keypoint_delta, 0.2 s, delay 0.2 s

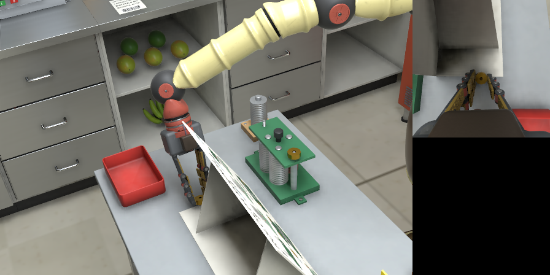R -101 938 1014, 18 92 -35, -90 1 -44, 29. Base. Camera 968, -5 60 80, 100 9 0

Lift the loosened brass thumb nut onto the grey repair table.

R500464532488502499500506517
